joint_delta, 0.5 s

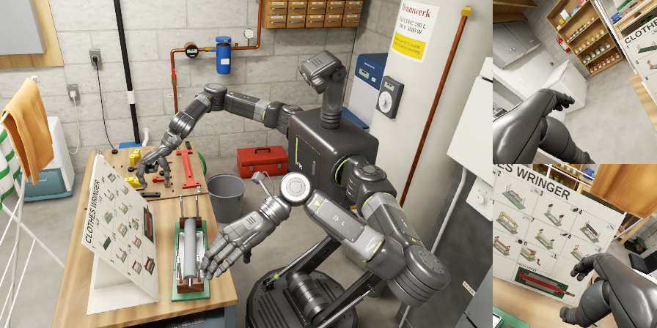R joints 103 50 -92 104 65 -68 78, 569 -188 161, 6 24 -97, 97 -23 0, 55, tips 15 12 125, 23 81 126, 6 81 125, -10 40 66, -21 39 60. L joints 93 72 -62 124 54 -83 59, 496 330 272, 34 7 -94, -92 -18 -34, 96, tips 15 12 123, 21 -106 124, 4 -106 125, -13 -107 122, -28 -104 102. Torso joints 243. Base. Camera 682 844 881, -34 -77 -54, -92 38 3

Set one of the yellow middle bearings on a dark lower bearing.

R429622511389598673283501t500500500i500500500m500499500r500500499l500500500 L497500498500497503501500 T502 B500500500
